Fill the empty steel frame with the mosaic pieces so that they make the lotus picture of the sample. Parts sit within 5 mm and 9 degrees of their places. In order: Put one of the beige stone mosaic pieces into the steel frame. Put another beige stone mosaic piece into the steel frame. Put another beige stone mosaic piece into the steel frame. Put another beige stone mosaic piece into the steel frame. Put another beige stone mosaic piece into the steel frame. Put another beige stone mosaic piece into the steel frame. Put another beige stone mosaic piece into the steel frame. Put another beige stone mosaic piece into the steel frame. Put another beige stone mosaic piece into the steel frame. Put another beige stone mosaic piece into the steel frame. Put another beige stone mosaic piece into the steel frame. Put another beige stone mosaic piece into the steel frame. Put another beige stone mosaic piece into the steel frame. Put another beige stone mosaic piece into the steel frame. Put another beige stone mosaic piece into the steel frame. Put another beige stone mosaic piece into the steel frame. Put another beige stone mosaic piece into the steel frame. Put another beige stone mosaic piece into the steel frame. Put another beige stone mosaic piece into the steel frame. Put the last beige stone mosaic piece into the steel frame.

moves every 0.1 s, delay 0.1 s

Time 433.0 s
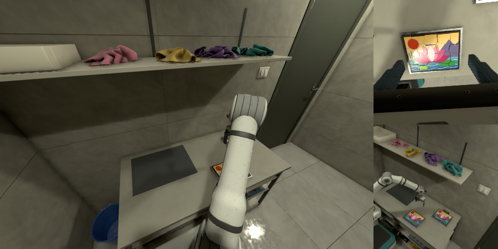C534 R580647412500600500593500538110e548546335

hold
hold
hold
hold
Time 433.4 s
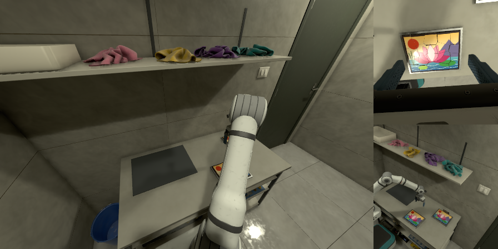C534 R580647412500600500593500538110e548546335

hold
hold
hold
hold
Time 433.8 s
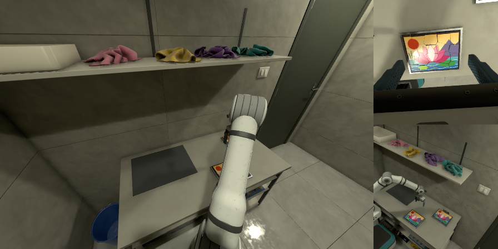C534 R580647412500600500593500538110e548546335

done
